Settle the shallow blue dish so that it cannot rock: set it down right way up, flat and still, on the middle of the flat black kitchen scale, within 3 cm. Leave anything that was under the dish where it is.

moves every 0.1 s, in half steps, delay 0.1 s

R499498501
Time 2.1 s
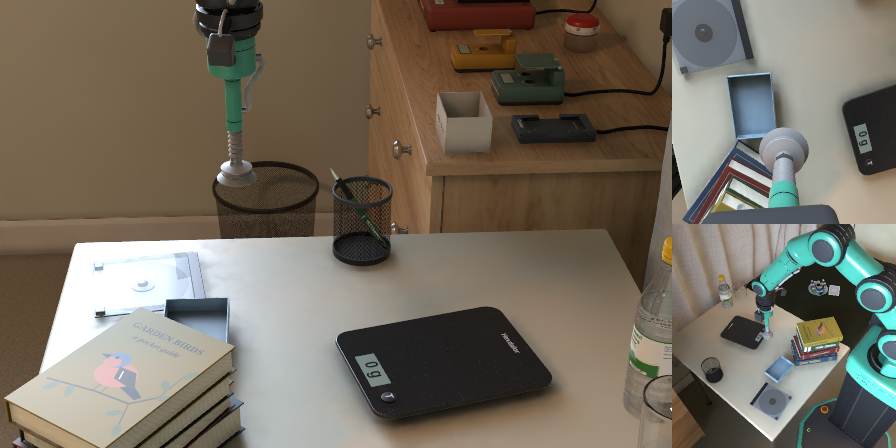C530 R475646531500600501600500506040e421520521

R487498499501500496500
R469498498500500489500
R450498497501500482500
R436498498501500479500
R436498495501500479500
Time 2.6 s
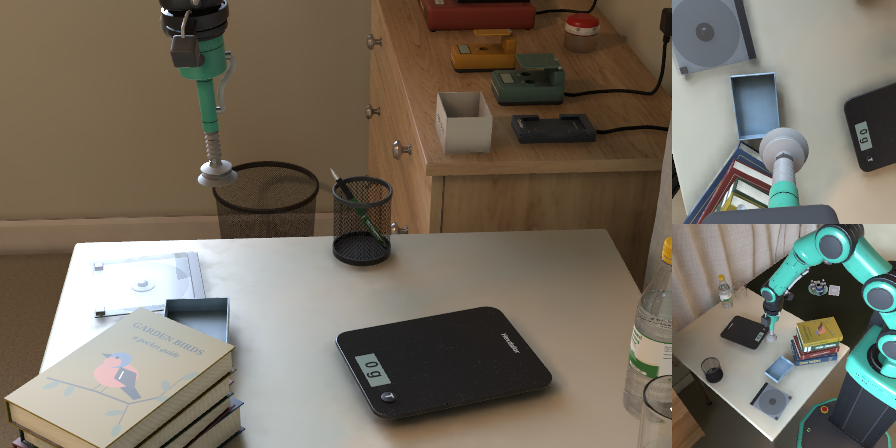C530 R468646530509600501599491506040e416516521

R446500496501500482500
R465500500501500487500
hold
hold
R500500500
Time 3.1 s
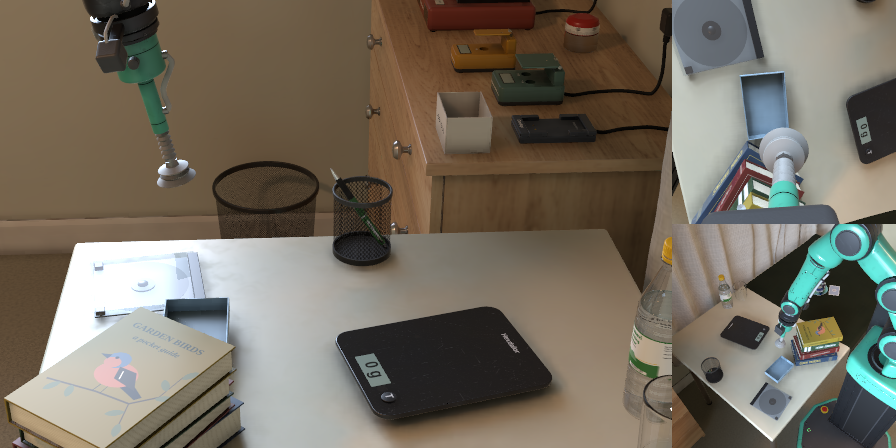C530 R459646530521598501598479506040e407509521

hold
R499504501
R499512501e500512500
R499524501e500524500
R500536500e500536500
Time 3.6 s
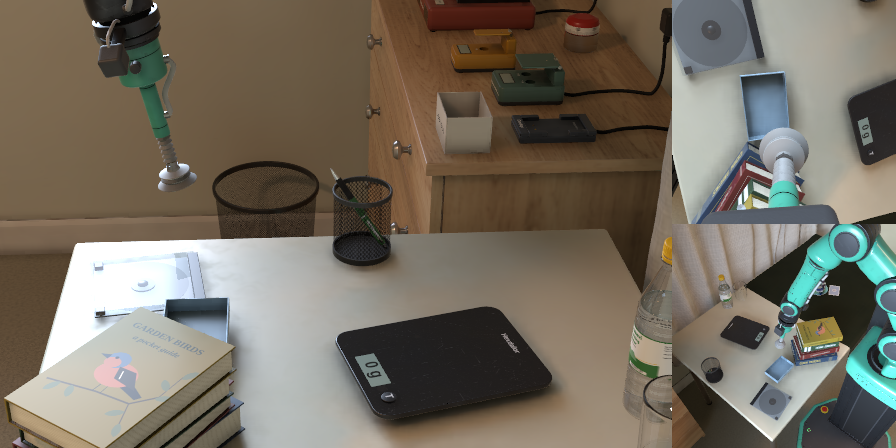C530 R459649530521598501598479506040e407512521

R500546500e504544501
R499552501e507548501
R499548501e504544501
R499538501e499540499
R500536500e496538499
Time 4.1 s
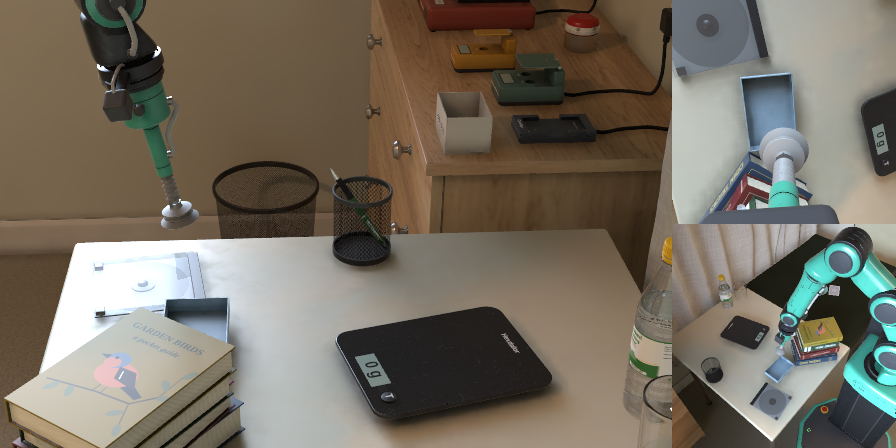C530 R459661530521598501598479506040e408524521

R500540500e499540499
R500544500e501542499
R499542501e500542500
R499538501e497540500
R499538501e497540500
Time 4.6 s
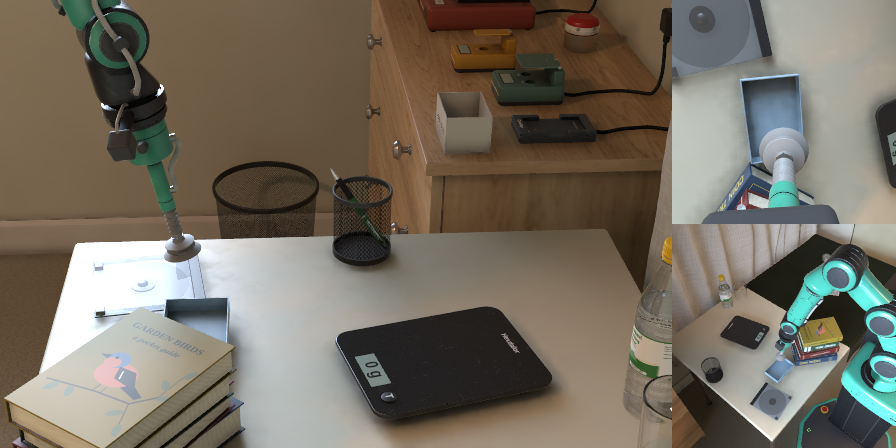C530 R459671530521598501598479505040e409533521

R499542501e500542500
R500542500e500542500
R500542500e500542500
R500542500e500542500
R499542501e500542500
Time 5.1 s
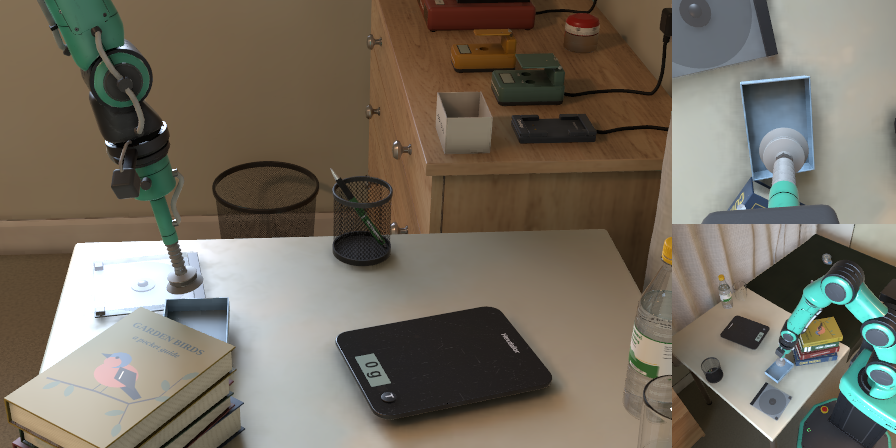C530 R459683529521598501598479506040e408546521

R499536501e496538499
R499524501e491530497
R500512500e493516499
R500502500
hold
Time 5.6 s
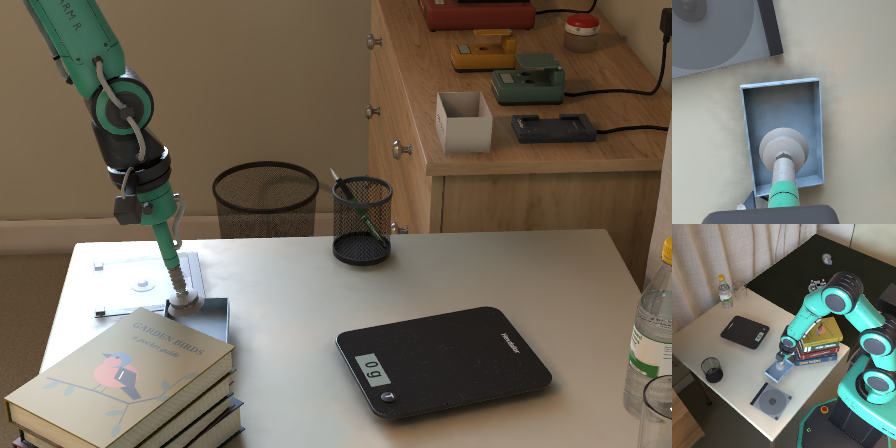C530 R459689530521598501598479505040e407552521

hold
hold
R504524501
R507546501
R510556501
R511548502
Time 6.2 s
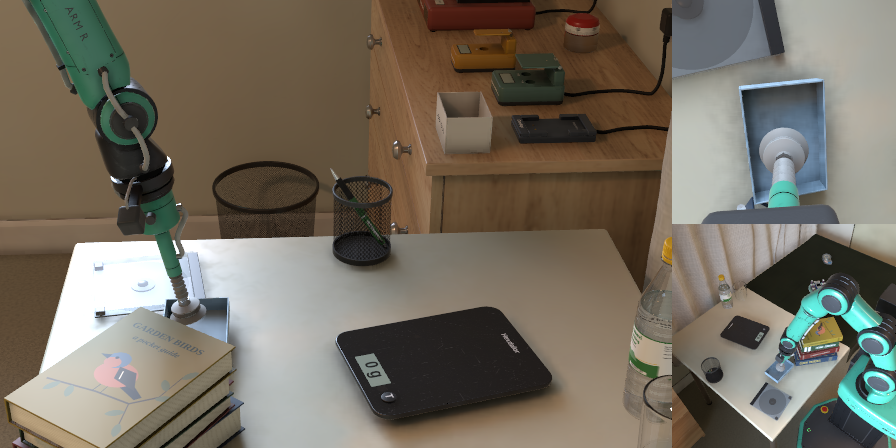C530 R459694529520598501598480506040e411556521

R509540503
R504530501
R503520500
R501514499
hold
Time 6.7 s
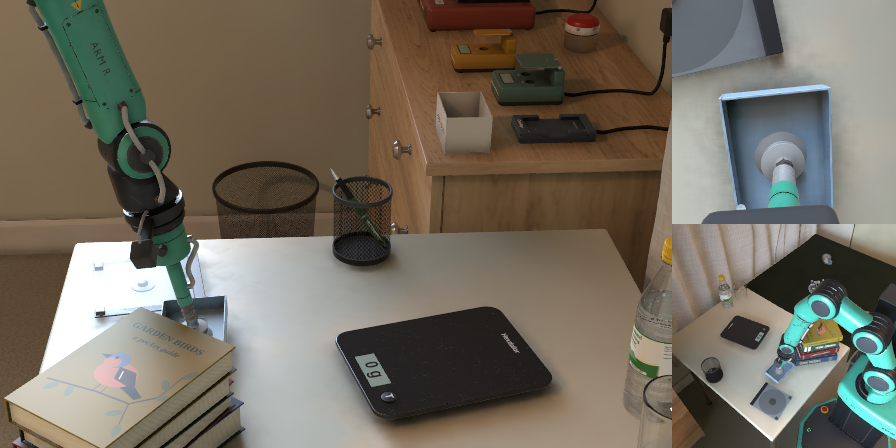C530 R462703530521598501598479506040e417564523

hold
hold
R497502500500500500460
hold
hold
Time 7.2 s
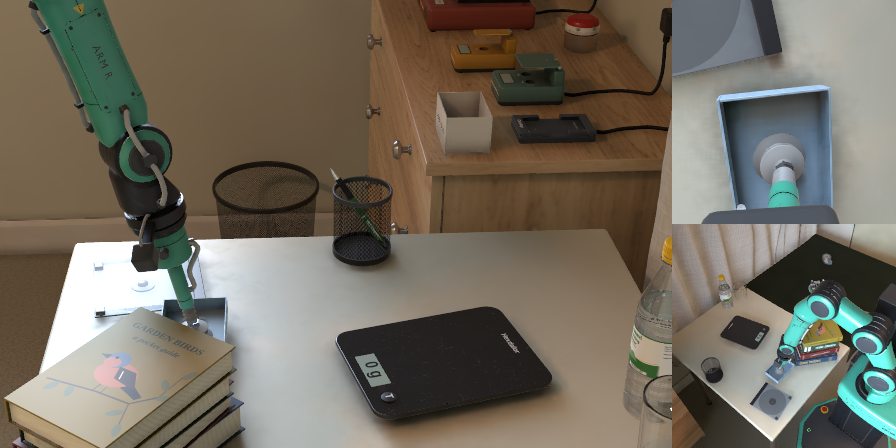C530 R462704530521598501598479505040e417564523

hold
hold
hold
hold
hold
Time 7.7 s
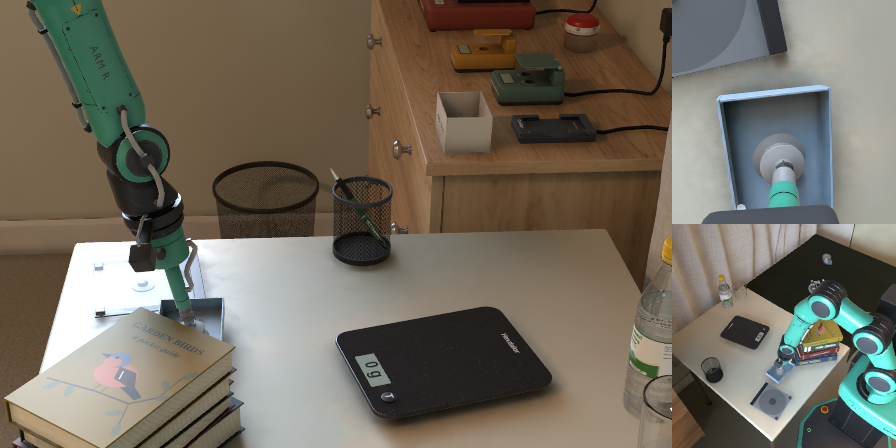C530 R461704530520598501598480506000e417564523

R506494500
R506482500
R508462500
R508446500
R513444498
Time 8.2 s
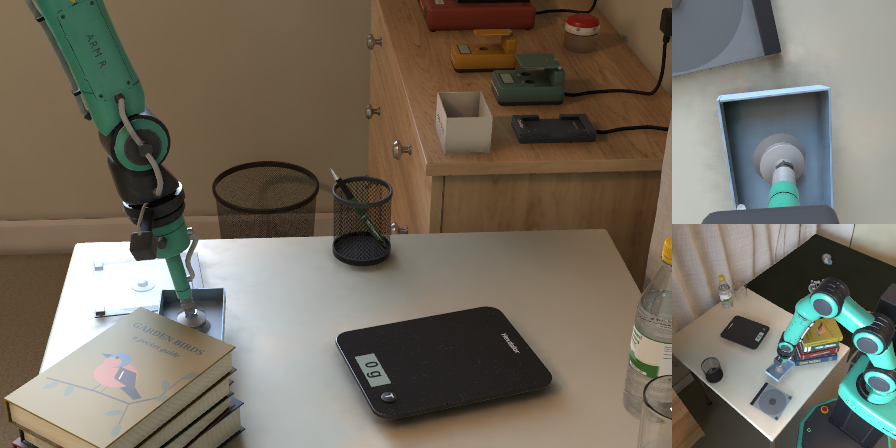C530 R462697530520598501598480506000e414559522

R518454498
R520470499
hold
R504496501500500497500
hold
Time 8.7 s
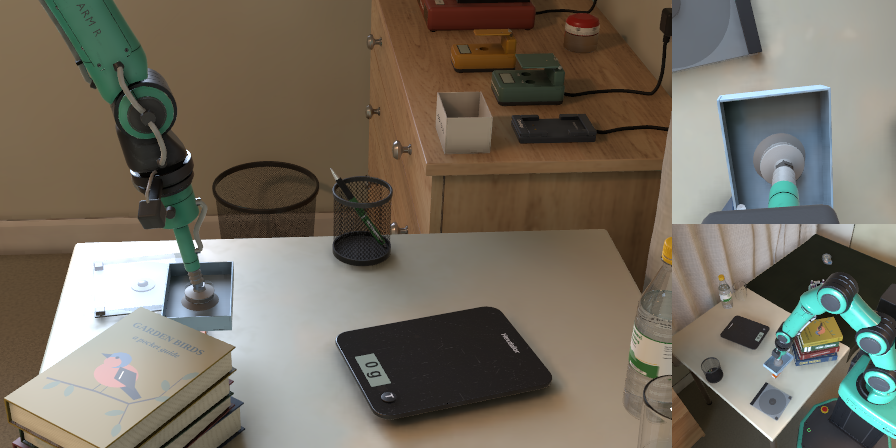C530 R465690529520598501598480505000e411555521

hold
R501502501500500497500
R507502501
R527500498
R554498493500500497500
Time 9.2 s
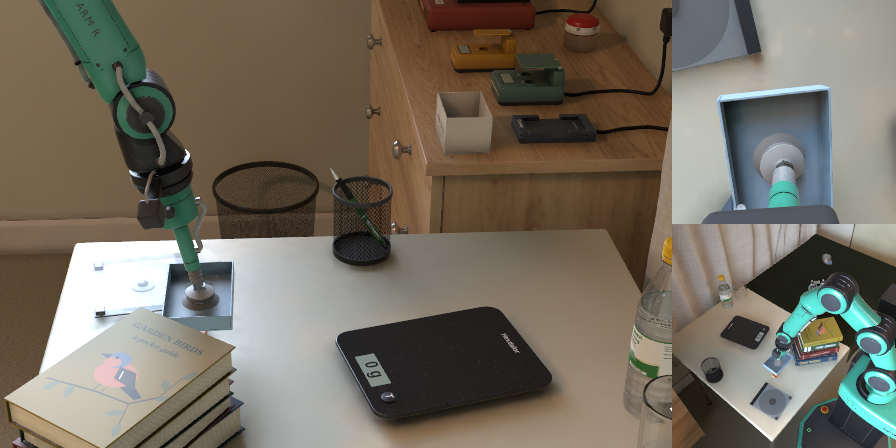C530 R466690529521598501598479506000e412555521

R579498489
R596498486498500496500
R604496485
R606498484500502494500
R606502484
